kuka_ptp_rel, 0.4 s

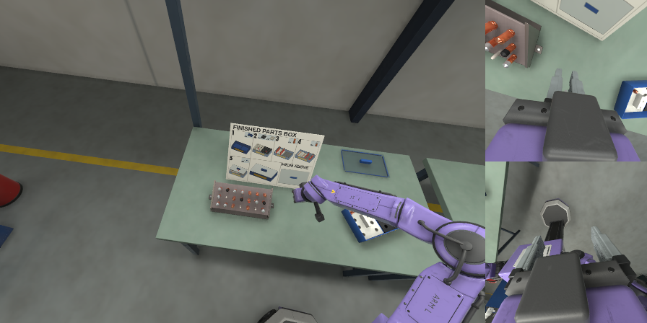R joints 170 41 55 88 34 -158 112, 353 -235 1441, 0 0 -100, 0 -100 0, 94. L joints 127 13 -64 109 85 -49 -35, 300 643 1002, 13 19 -97, 89 -46 3, 18. Torso joints 834. Base. Camera -107 539 1795, 33 41 -85, 83 -56 5

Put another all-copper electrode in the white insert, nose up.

R: PTP_REL {A1 -0.10, A2 0.15, A3 0.12, A4 0.15, A5 -0.20, A6 0.11, A7 -0.01}
L: PTP_REL {A1 7.72, A2 11.39, A3 -8.89, A4 2.13, A5 9.62, A6 1.45, A7 -29.18}
L: GRIP(18.9)
